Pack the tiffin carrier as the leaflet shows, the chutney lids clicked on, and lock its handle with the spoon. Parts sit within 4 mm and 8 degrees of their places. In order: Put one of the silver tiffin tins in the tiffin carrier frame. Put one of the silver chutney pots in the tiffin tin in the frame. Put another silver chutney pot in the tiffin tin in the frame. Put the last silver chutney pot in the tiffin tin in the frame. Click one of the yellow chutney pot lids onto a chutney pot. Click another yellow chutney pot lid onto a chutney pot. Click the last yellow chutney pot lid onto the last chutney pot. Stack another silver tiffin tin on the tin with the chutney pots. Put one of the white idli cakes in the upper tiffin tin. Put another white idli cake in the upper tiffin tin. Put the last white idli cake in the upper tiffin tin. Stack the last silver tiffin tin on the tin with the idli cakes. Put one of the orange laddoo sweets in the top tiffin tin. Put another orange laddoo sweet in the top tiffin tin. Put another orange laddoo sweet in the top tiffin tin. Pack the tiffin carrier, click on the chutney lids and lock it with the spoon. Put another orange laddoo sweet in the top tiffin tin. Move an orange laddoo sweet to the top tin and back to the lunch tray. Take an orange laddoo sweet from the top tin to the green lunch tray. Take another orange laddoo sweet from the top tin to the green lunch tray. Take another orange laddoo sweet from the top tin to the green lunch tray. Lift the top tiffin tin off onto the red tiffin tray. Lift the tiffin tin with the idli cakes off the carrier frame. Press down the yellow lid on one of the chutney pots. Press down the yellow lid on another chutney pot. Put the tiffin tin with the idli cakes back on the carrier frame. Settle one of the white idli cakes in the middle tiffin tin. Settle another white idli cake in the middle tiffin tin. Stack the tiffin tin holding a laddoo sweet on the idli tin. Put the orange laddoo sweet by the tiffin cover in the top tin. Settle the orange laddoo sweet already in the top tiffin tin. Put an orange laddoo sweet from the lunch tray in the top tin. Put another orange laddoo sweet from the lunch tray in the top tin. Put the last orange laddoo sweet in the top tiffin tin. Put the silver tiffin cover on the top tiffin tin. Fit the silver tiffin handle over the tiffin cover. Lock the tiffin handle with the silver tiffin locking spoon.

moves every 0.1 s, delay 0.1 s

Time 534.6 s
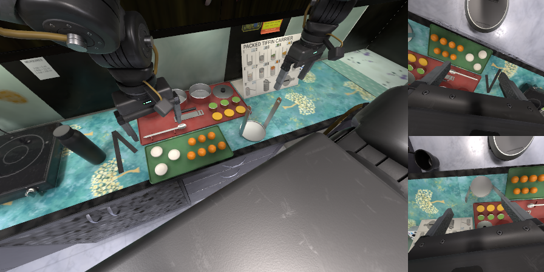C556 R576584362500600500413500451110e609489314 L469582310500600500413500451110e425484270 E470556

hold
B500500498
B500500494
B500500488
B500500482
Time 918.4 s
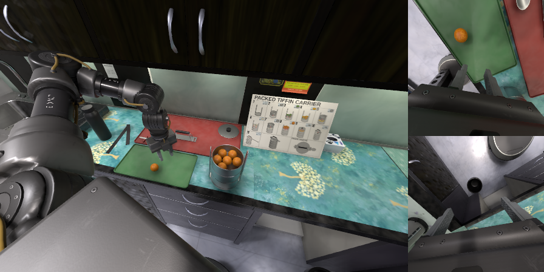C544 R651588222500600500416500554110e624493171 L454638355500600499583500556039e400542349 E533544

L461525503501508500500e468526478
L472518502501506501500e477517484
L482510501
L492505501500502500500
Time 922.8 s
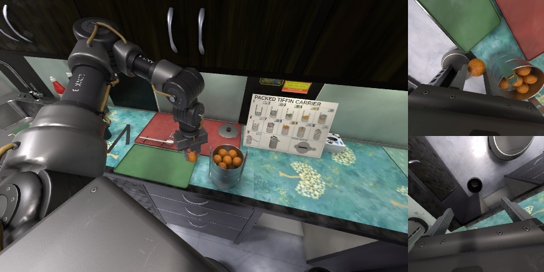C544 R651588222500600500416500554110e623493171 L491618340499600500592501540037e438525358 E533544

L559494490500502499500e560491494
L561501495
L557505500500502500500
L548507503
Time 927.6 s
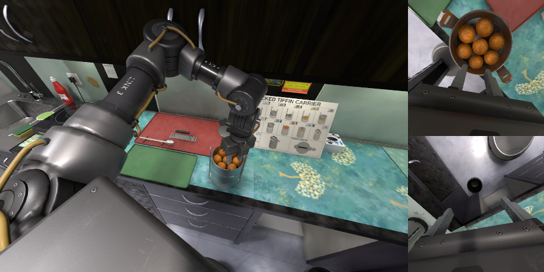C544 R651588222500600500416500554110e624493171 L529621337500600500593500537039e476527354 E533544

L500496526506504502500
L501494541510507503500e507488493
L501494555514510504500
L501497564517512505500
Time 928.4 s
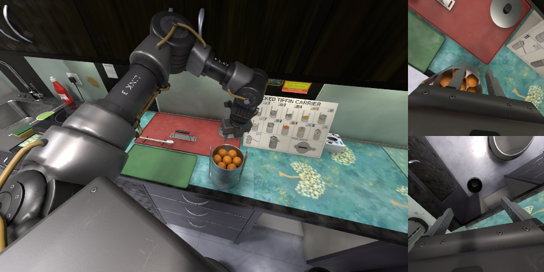C544 R651588222500600500416500554110e623493171 L530620370495595529599500515045e480524352 E533544

L504539554517516500500e492547515
L507539554515516499500e486553516
L508536555512517498500e483548514
L510534554511517498500e484544510
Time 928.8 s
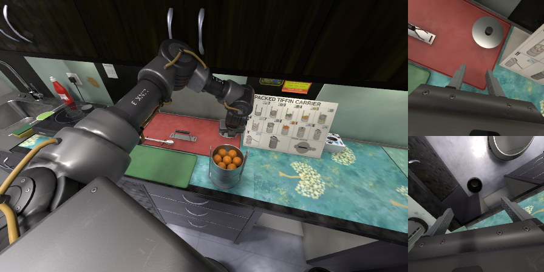C544 R651588222500600500416500554110e623493171 L531634392502587550600500495045e479540357 E533544

L510531556509517498500e486540508
Re500500500 L511529554508517497500e487540505
L510523550507515497500e490536502
L508520541506513497500
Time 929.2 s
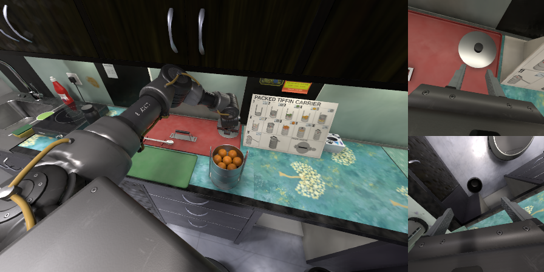C544 R651588222500600500416500554110e624493171 L535646412516580557596501473045e474555359 E533544

L506512528504509498500
L503508515502506499500
L503503505
hold
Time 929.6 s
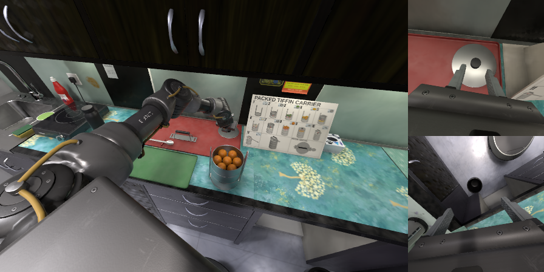C544 R651589222500600500416500554110e624493170 L538652424525577559592501461045e474564358 E533544

L500500500
hold
hold
L501502502
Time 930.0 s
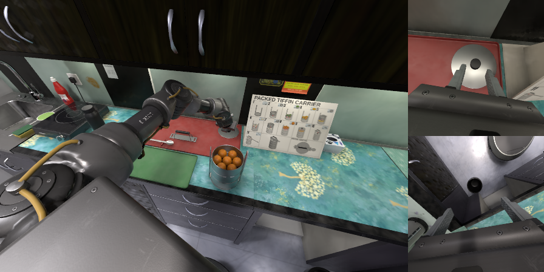C544 R651589222500600500416500554110e624493171 L538653425525577559592500460045e474565359 E533544

L502505504
L504511508
L505516512
L506520515
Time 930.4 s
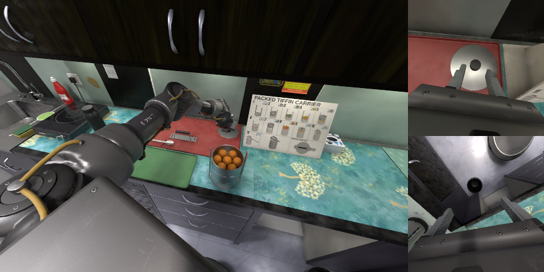C544 R651589222500600500416500554110e624493171 L539654427525577559592500460045e476567358 E533544

L506519515e518530486
L505513510
L502508506
hold
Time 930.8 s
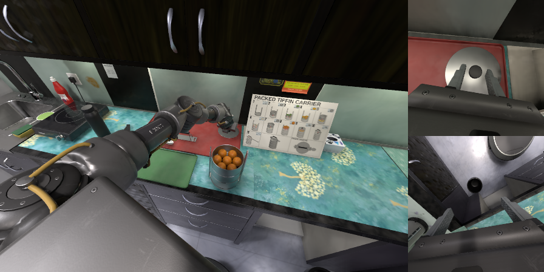C544 R651588222500600500416500554110e623493170 L540661432525577558592500460045e483577353 E533544

hold
hold
L500500500500500499473
hold
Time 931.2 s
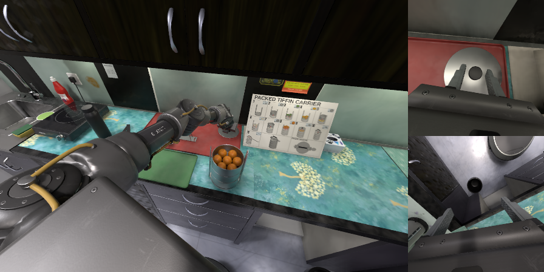C544 R651588222500600500416500554110e624493171 L541661432525577559592500460045e484578352 E533544

hold
hold
hold
hold
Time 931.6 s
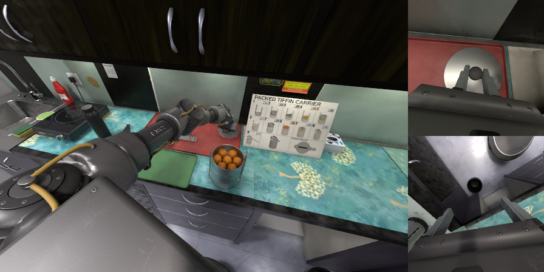C544 R651588222500600500416500554110e624493171 L541661432526577559592500460028e484578352 E533544

hold
L500497500
L499493499
L497484496500499500500
L495476489500498500500
L491467477500496500500
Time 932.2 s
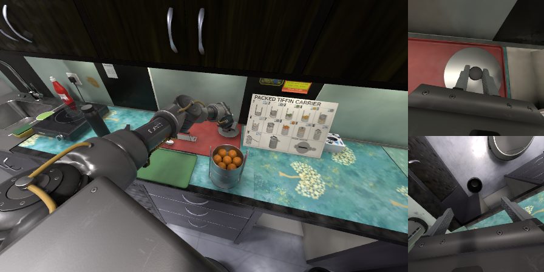C544 R651588222500600500416500554110e623493170 L540658431526576559592500461028e482576354 E533544

L486464466500494500500
L483461458500493500500
L483462455500492501500
L483461454499492501500e483468506
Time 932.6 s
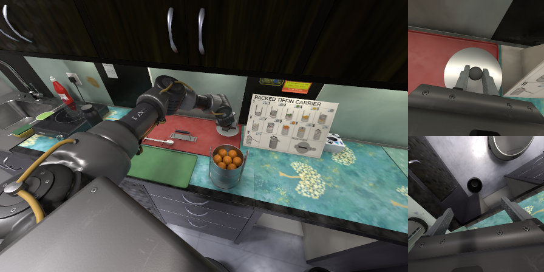C544 R651588222500600500416500554110e624493171 L535644418521576561595499468028e469562360 E533544

L483462454499492501500e490469502
L483462454500491500500e496471500
L484462454500491501500e504470497
L487460455500491501500e514459493
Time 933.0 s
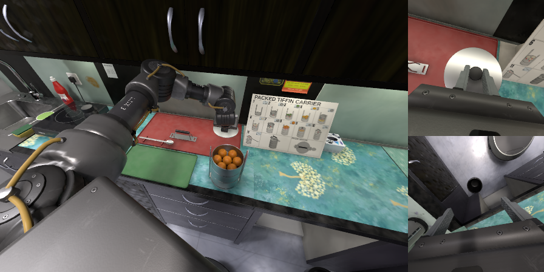C544 R651588222500600500416500554110e623493171 L529630400515576563598499478028e463550361 E533544

L490459456499492501500e523447487
L495456457500493501500e529436480
L499457457e531433473
L502463454500499501500e533435466
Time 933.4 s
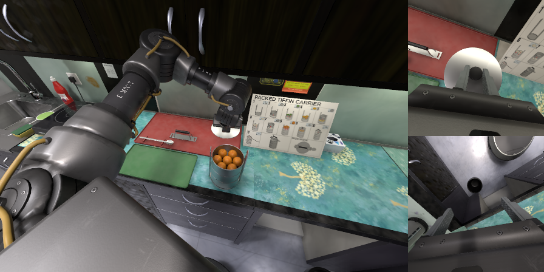C544 R651588222500600500416500554110e624493171 L526614384509576564599499486028e470532357 E533544

L502473448499501501500e533441462
L499487444499502501500e535457463
L497497443e541468460
L496504448e541480464
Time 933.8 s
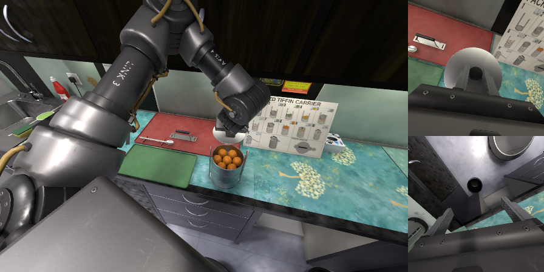C544 R651588222500600500416500554110e624493171 L526605364510576564599499485028e482510345 E533544

L497506457e537490470
L498505472
L499504484
hold
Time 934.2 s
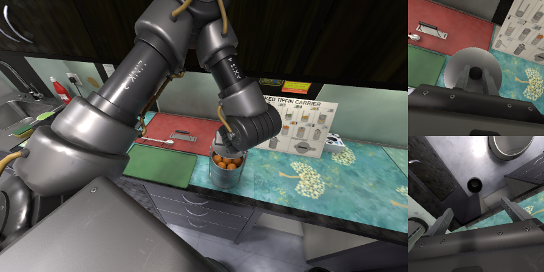C544 R651588222500600500416500554110e623493171 L525607350510576564599500485028e495505334 E533544

hold
hold
L500500499
L500500499
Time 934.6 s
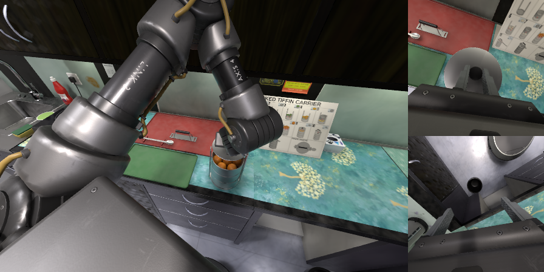C544 R651588222500600500416500554110e624493170 L525607349510577563599500485028e497505332 E533544

L500501499
L500502500
L500505500
L500509500
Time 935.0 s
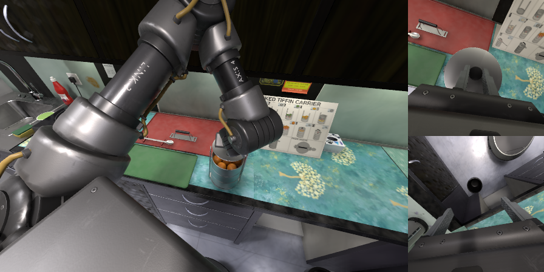C544 R651588222500600500416500554110e624493171 L525608348510577563599500485028e497505332 E533544

L500515500
L500522500
L500525500
L499524500
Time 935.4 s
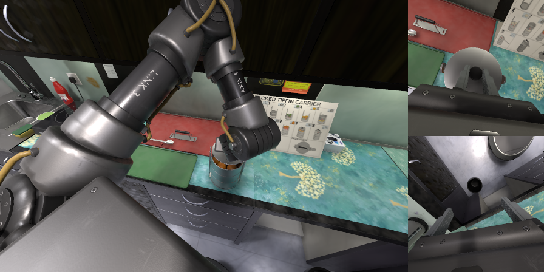C544 R651588222500600500416500554110e624493171 L525614348510577563599500485028e500510334 E533544

L499519500
L499514500
L500509499
L500506499
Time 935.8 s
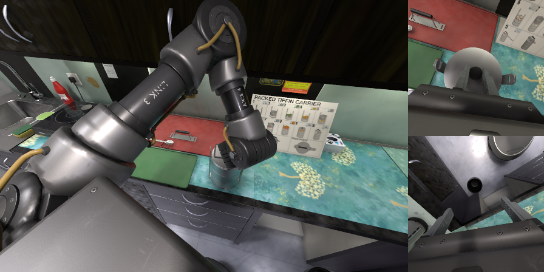C544 R651588222500600500416500554110e624493171 L525621348510577563599500485028e504518335 E533544

hold
hold
L499501500
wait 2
L500501500500500500512
hold
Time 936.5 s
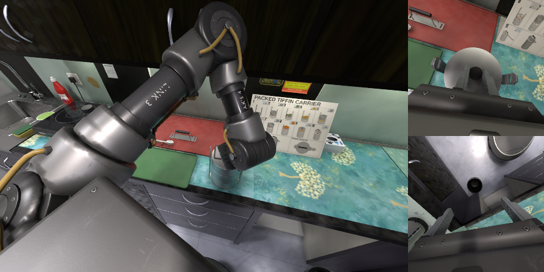C544 R651588222500600500416500554110e624493171 L525622349510577563599500485028e505519335 E533544

hold
hold
L499500500
hold
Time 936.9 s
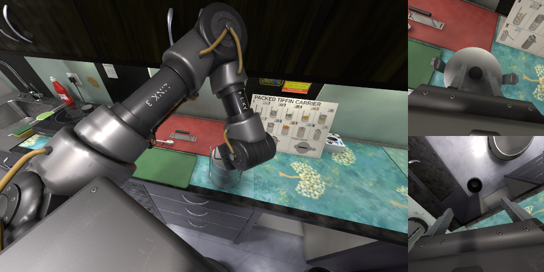C544 R651588222500600500416500554110e624493171 L525623348510577563599500485040e505520335 E533544

L499498500
L500495500
L498489503500501500500
L495483508500505500500e481482505
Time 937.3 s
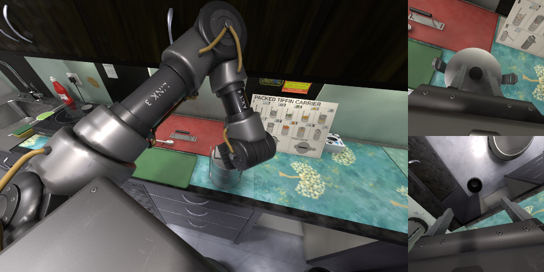C544 R651588222500600500416500554110e624493171 L525622348510577563599500485040e505519335 E533544

L488482518500511500500
L480487531499519501500
L473495539498524501500
L470501541498525500500
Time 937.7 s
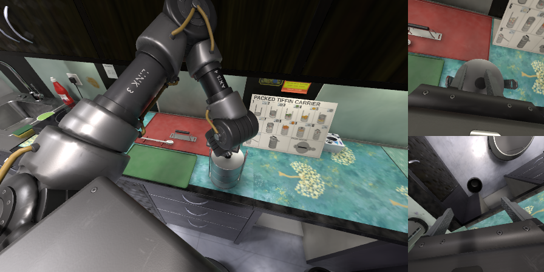C544 R651588222500600500416500554110e623493171 L520616357520577560595501468040e490514343 E533544

L470506539498524500500
L471509536499523500500
L472512534499523500500e378554506
L470515534499524500500e391561493
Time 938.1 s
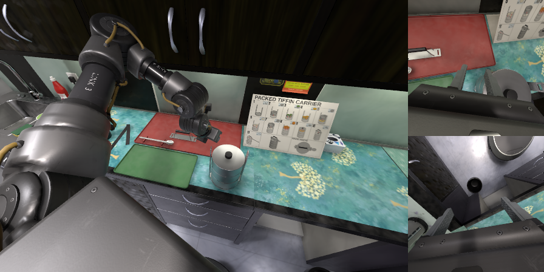C544 R651588222500600500416500554110e624493170 L510618371536579550580501440040e444525358 E533544

L466518538499526500500e407556483
L462520540499527500500
L460522540499528500500
L461522537499528501500
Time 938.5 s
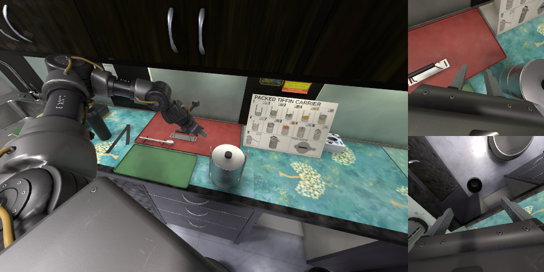C544 R651588222500600500416500554110e624493170 L496625385549580534556500417040e408544353 E533544

L462523537499528502500
L462523537499528502500
L462524537500527501500
L461524536500527501500
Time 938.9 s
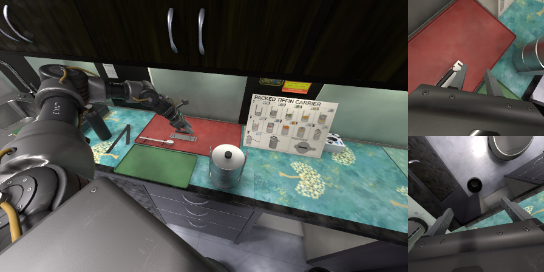C544 R651588222500600500416500554110e624493171 L481634400556582513522500402040e401550351 E533544

L460525536500527501500e536518517
L464522533500524501500
L471520527500520501500
L480513519501515501500
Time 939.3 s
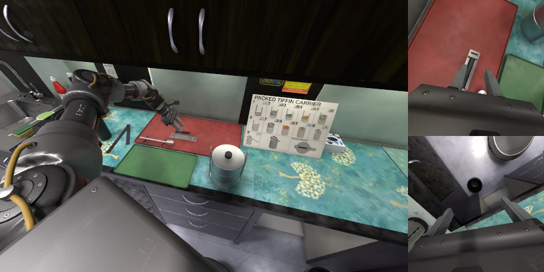C544 R651588222500600500416500554110e624493170 L467644413556582493489500401040e413556356 E533544

L488508512501509501500
L494503506500504501500
L497501502
hold
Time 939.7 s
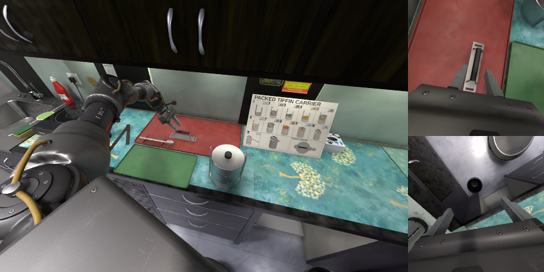C544 R651588222500600500416500554110e624493171 L462646417554583487477500403040e425561360 E533544

L499501500500500500500
hold
hold
L502502500
L503504499
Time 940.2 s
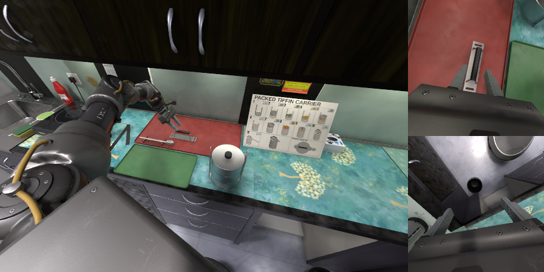C544 R651588222500600500416500554110e624493171 L462647417554583487477500403040e425562360 E533544

L507510498
L511515497
L514519497
L513519497
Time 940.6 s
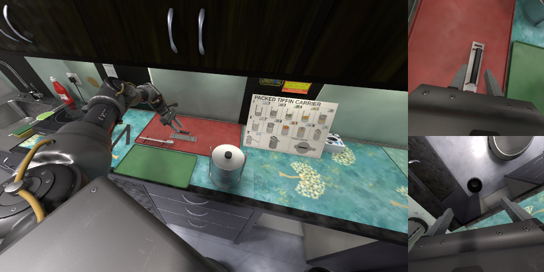C544 R651588222500600500416500554110e624493171 L464650417554583487477500403040e427564360 E533544

L509514498
L505508499
hold
hold
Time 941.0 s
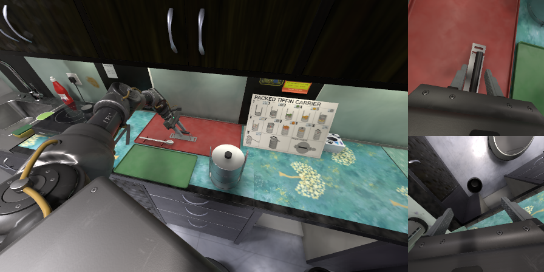C544 R651588222500600500416500554110e624493170 L468656416554583487477500403040e429568360 E533544

hold
L500500500500500500467
hold
hold
hold
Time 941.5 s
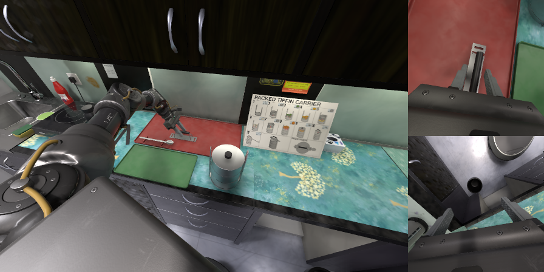C544 R651588222500600500416500554110e624493171 L468656416554583487477500403032e429568360 E533544

hold
hold
L500499499
L500496499
L500492499
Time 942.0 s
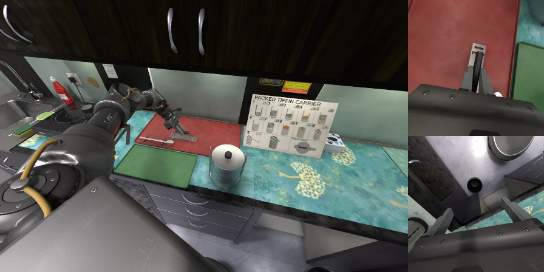C544 R651588222500600500416500554110e624493171 L468656416554583487477500403015e429568360 E533544

L502484496500498500500
L506476491500496500500
L512469480500492500500
L518466469500488500500
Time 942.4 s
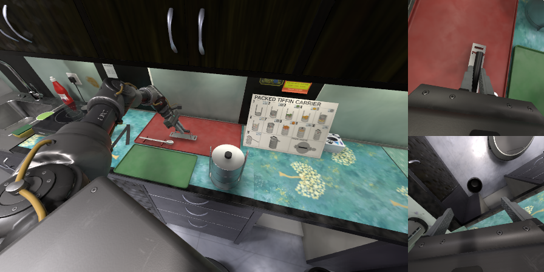C544 R651588222500600500416500554110e624493170 L469651414555583488479500402015e425562360 E533544

L523464459500485500500
L524464456500484499500
L525465455500486499500
L524466456500488499500
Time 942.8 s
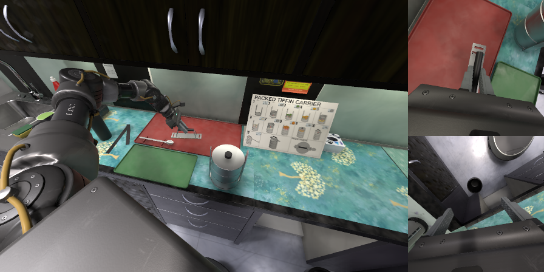C544 R651588222500600500416500554110e624493171 L477638401555583499498500400015e405553353 E533544

L525462459499491500500
L526458463499493500500
L529456467
L532458469500501500500
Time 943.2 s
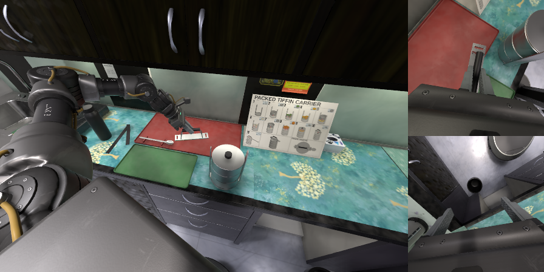C544 R651588222500600500416500554110e624493171 L486624385555583507512500401015e397549348 E533544

L536461469500505500500
L540465466499509500500e524479511
L541471464499512500500e530479512
L541475464500514500500e533480512
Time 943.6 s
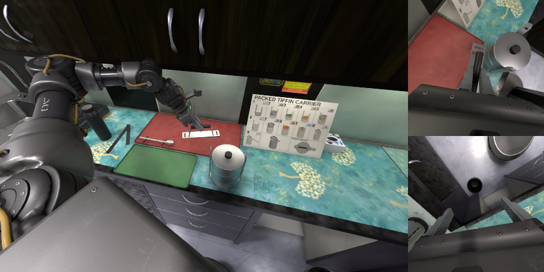C544 R651588222500600500416500554110e624493171 L500608373556583504507500400015e403542351 E533544

L537481467500514500500e530482510
L530485472500512499500
L520491481500509499500
L511494489
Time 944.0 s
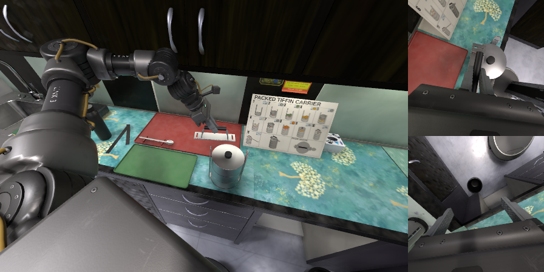C544 R651588222500600500416500554110e623493171 L514600360555583495490500401015e414535355 E533544

L504498496500502500500
hold
L500500500
hold
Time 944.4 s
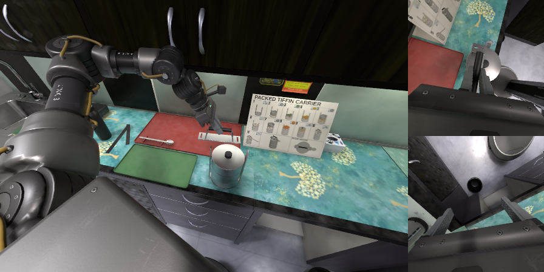C544 R651588222500600500416500554110e624493170 L517599357555583492485500401015e417534355 E533544

hold
L502499497
L504499494
L510500488
L515501482
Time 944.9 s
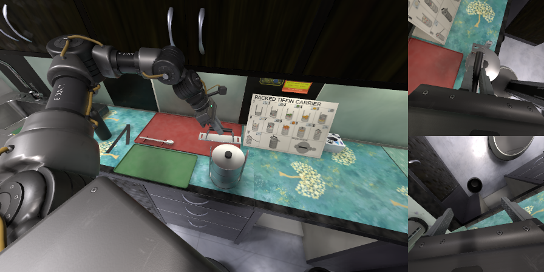C544 R651588222500600500416500554110e624493170 L518599357555583492486500401015e417533355 E533544

L519502478
L519503479
L515506483
L509509490
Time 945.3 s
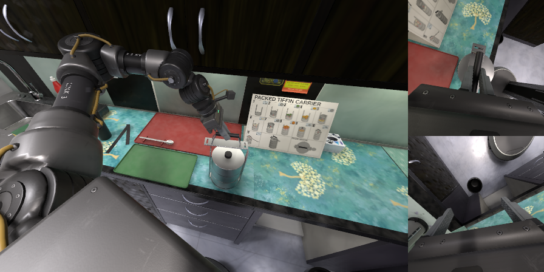C544 R651588222500600500416500554110e623493171 L524600349555583492486500401015e424533357 E533544

L503511495
L501511499
L500508500
L500505500
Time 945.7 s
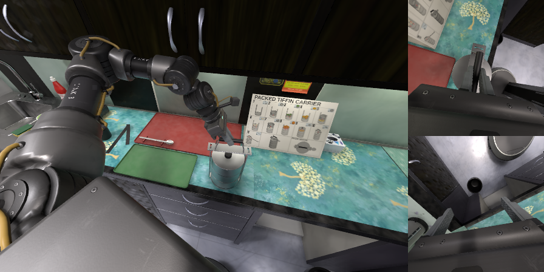C544 R651588222500600500416500554110e624493171 L526604347555583492486500401015e427535359 E533544

hold
L499501500
L499500500
hold
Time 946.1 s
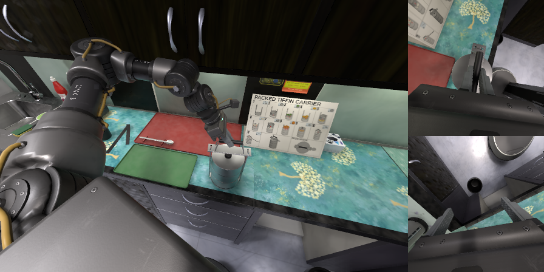C544 R651588222500600500416500554110e623493171 L526605347555583492486500401015e427536359 E533544

hold
L500502500
L500504500
L500509500
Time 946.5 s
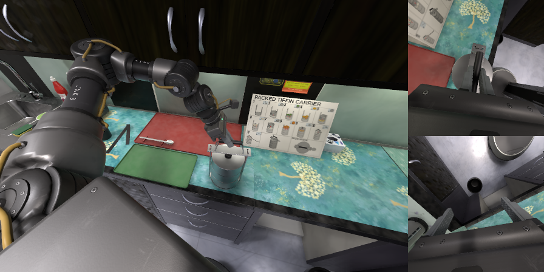C544 R651588222500600500416500554110e623493171 L526606347555583492486500401015e427536359 E533544

L500512500
L500511500
L500507500
Le501498500
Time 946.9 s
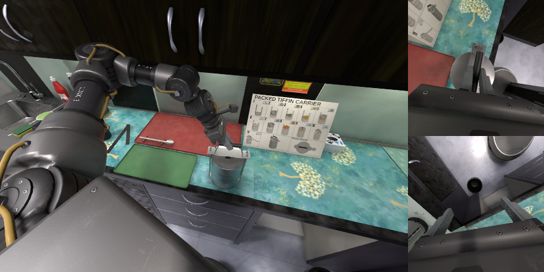C544 R651588222500600500416500554110e623493170 L526610347555583492486500401015e428538359 E533544

L500501499
hold
hold
hold
L499500500499499500517
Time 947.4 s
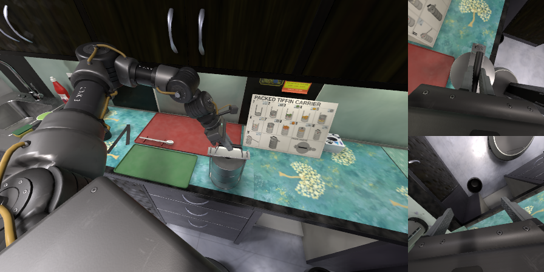C544 R651588222500600500416500554110e624493171 L526611347555583492486501401015e428538360 E533544

hold
hold
L500500500
L500498500
